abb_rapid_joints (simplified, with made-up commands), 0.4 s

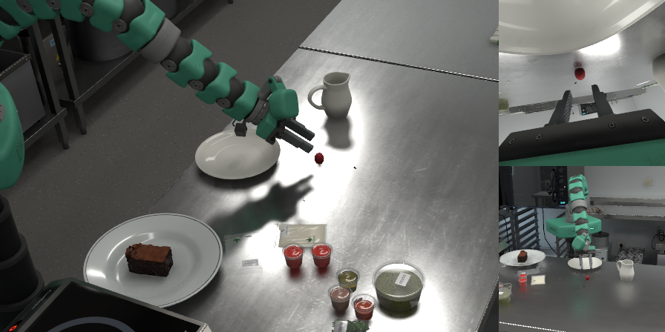R joints 12 19 13 20 1 -4 -18, 764 -345 59, 71 -32 -62, 41 91 0, 37. Torso joints 400. Camera 286 -1801 1140, 18 78 -60, 95 -29 -9
MoveAbsJ [12.2,19.5,13.1,20.0,1.0,-3.9,-18.1], v10, fine, tool0;
g_MoveTo 37.2;
Set_torso [399.7];

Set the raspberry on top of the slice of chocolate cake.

MoveAbsJ [7.8,21.7,15.7,17.9,-9.6,-3.5,-8.4], v150, fine, tool0;
g_MoveTo 33.2;
